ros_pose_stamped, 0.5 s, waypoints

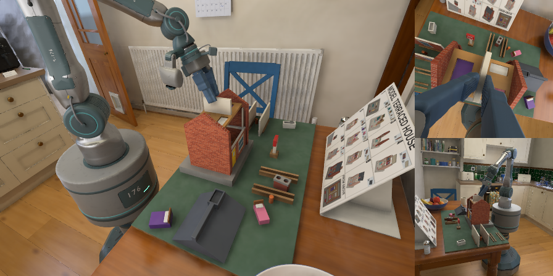R 374 260 1030, 43 5 -90, 15 -99 1, 11. Base. Camera 774 -278 1341, -52 63 -57, 81 58 -9
pose: {position: {x: 0.3740, y: 0.2601, z: 1.0304}, orientation: {x: -0.973, y: -0.075, z: -0.220, w: 0.009}}
gripper: {position: 0.0110}
base: {forward: 0.0000, left: 0.0000, turn_left: 0.000}

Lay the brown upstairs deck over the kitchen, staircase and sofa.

pose: {position: {x: 0.3732, y: 0.2605, z: 0.9588}, orientation: {x: -0.972, y: -0.075, z: -0.221, w: 0.010}}
gripper: {position: 0.0060}
